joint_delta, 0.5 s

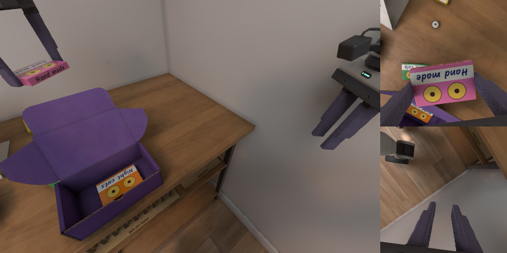R joints 108 57 -84 106 -74 108 -39, 417 -282 162, 0 0 -100, 100 0 0, 30. L joints 136 51 -115 68 -69 111 -81, 476 420 270, 1 1 -100, 100 -9 1, 108. Torso joints 281. Base. Head 6 43. Camera 153 8 416, 73 7 -68, 10 -99 0

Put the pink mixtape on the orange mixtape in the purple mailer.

R499500500501499499500500 L590541509757610494595490 B500500500
